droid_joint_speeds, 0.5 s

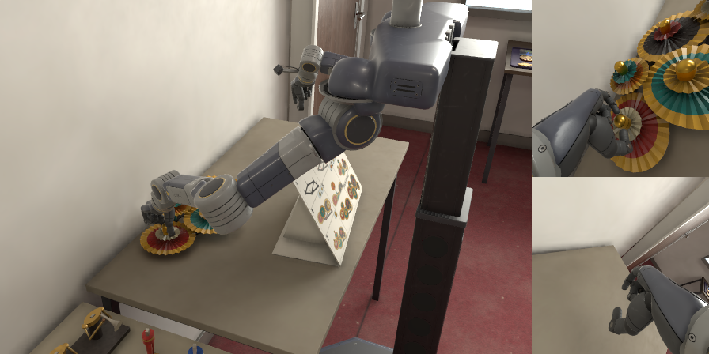R joints 86 59 -85 101 26 -86 67, 438 -479 1001, -1 1 -100, 53 -85 -1, 22, tips 17 21 106, 17 73 107, 7 43 74, -10 40 66, -21 39 60. L joints 39 61 -100 61 75 -32 -11, 592 155 848, -1 0 -100, -81 59 1, 19, tips 18 -23 107, 17 -71 108, 6 -44 68, -10 -42 58, -22 -41 53. Torso joints 683. Base. Camera -149 1166 1735, 34 -79 -50, -92 -40 0

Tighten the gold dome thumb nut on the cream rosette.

[0.00, 0.00, 0.00, 0.00, 0.00, 0.00, 0.00, 0.77, 0.000, 0.000, 0.000, 0.000, 0.000, 0.000, 0.000, 0.000, 0.000, 0.000, 0.000, 0.000, 0.000, 0.000, 0.000, -0.11, -0.30, 0.26, 0.27, -1.71, -0.68, 2.26, 0.80, -0.002, -0.002, -0.001, 0.000, 0.000, 0.000, 0.000, 0.000, 0.007, 0.000, 0.001, 0.006, -0.001, 0.001, 0.005, 0.001, 0.000, 0.000, 0.000]
